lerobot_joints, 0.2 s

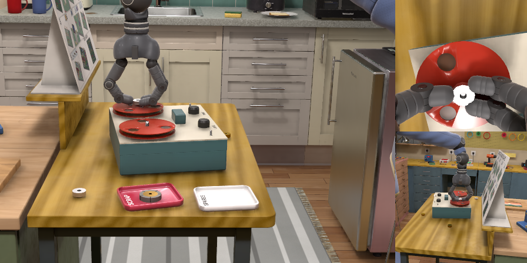R joints 120 23 -116 97 -73 26 -29, 793 -79 101, 0 0 -100, -98 -19 0, 14, tips 0 -20 158, 15 17 160, -15 16 160. Torso joints 548. Base. Camera 355 1443 512, 18 -94 -29, -98 -19 2
{"j1.pos": 120.2, "j2.pos": 23.0, "j3.pos": -115.9, "j4.pos": 96.9, "j5.pos": -73.4, "j6.pos": 25.7, "j7.pos": -29.4, "grip.pos": 9, "thumb_x.pos": 0.0, "thumb_y.pos": -19.6, "thumb_z.pos": 157.8, "index_x.pos": 15.2, "index_y.pos": 17.3, "index_z.pos": 159.7, "middle_x.pos": -15.2, "middle_y.pos": 16.1, "middle_z.pos": 159.7, "t1.pos": 547.7, "forward.pos": 0.0, "left.pos": 0.0, "turn_left.pos": 0.0}

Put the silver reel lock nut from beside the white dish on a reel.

{"j1.pos": 118.8, "j2.pos": 23.5, "j3.pos": -113.5, "j4.pos": 96.5, "j5.pos": -75.9, "j6.pos": 24.2, "j7.pos": -4.8, "grip.pos": 0, "thumb_x.pos": 0.0, "thumb_y.pos": -13.7, "thumb_z.pos": 155.1, "index_x.pos": 15.2, "index_y.pos": 11.2, "index_z.pos": 157.3, "middle_x.pos": -15.2, "middle_y.pos": 9.0, "middle_z.pos": 157.0, "t1.pos": 546.9, "forward.pos": 0.0, "left.pos": 0.0, "turn_left.pos": 0.0}
